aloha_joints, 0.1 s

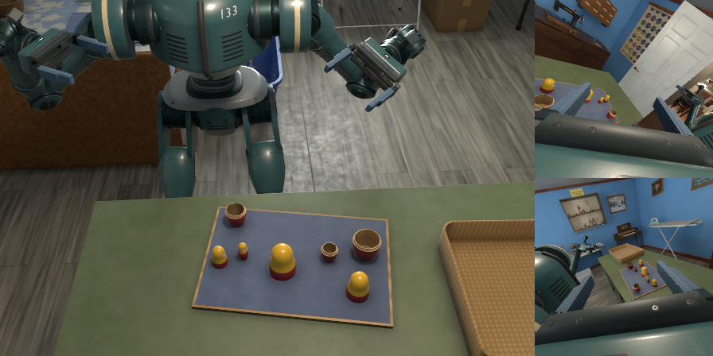R joints -9 46 53 141 -50 70 -24, 282 -230 1140, 41 91 -7, 91 -41 -2, 110. L joints -17 35 58 136 -63 72 -9, 323 312 1086, 69 -72 -7, -65 -65 40, 110. Torso joints 338. Base. Camera 1240 124 1703, -73 1 -69, 3 100 -2
[-0.304, 0.602, 1.020, 2.368, -1.102, 1.251, -0.163, 1.00, -0.164, 0.801, 0.917, 2.455, -0.868, 1.218, -0.418, 1.00, 0.338, 0.000, 0.000, 0.000]

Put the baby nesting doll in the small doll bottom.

[-0.304, 0.602, 1.020, 2.365, -1.101, 1.252, -0.165, 1.00, -0.164, 0.803, 0.916, 2.457, -0.870, 1.215, -0.416, 1.00, 0.338, 0.007, -0.013, 0.010]
